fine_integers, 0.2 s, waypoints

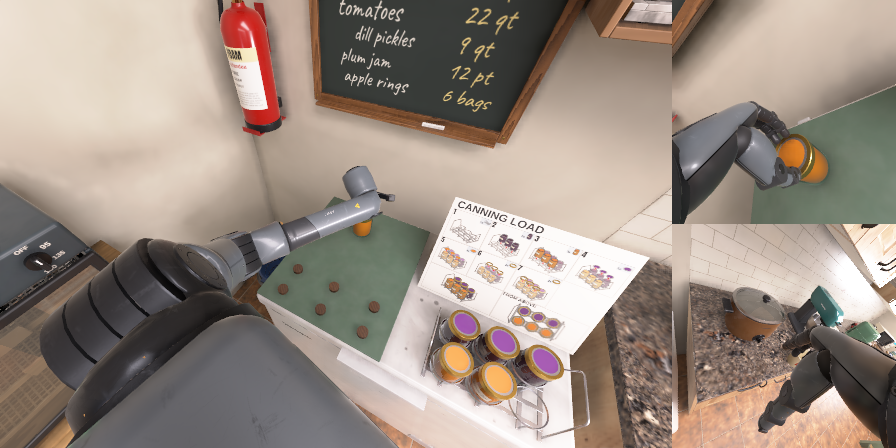R 429 -499 443, 2 -1 -100, 82 -57 2, 96, tips 17 -13 122, 29 106 123, 6 107 125, -18 107 121. L 639 375 126, -1 0 -100, -87 -48 0, 49, tips 17 -14 123, 27 -79 125, 6 -80 125, -13 -40 67. Base. Camera 109 51 741, 51 43 -75, 65 -76 0
42944,-49907,44341,27688,14393,156,9600,1685,-1270,12193,2906,10596,12349,560,10700,12461,-1797,10679,12108,63867,37468,12608,27060,-15952,-91,4872,1727,-1428,12339,2650,-7936,12483,560,-7963,12491,-1309,-4010,6659,0,0,0

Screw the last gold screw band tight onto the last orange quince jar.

42915,-49954,44277,27692,14396,156,9600,1682,-1267,12195,2905,10593,12350,560,10697,12462,-1797,10676,12109,63999,37316,12595,29087,-11912,-221,4843,1717,-1425,12334,2633,-7959,12484,560,-7973,12485,-1312,-4009,6638,4,0,-6
